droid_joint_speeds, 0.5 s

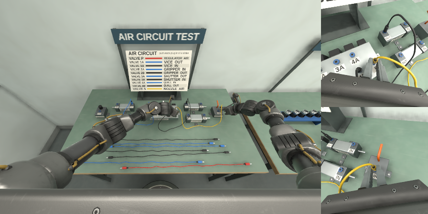R joints 37 38 -21 48 -53 -12 28, 658 -454 84, 56 31 -77, 49 -87 0, 12. L joints 47 -4 -65 52 -25 -35 54, 643 -104 79, 50 -41 -76, -64 -77 0, 12. Torso joints 938. Base. Head 0 52. Camera 126 0 777, 62 0 -78, 0 -100 0

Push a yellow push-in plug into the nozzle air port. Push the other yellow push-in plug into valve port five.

[0.05, -0.04, -0.04, -0.17, 0.04, 0.07, -0.10, 1.00, 0.00, -0.05, -0.02, -0.15, 0.05, 0.09, -0.05, 1.00, -0.001, 0.000, 0.000, 0.000, 0.00, 0.00]
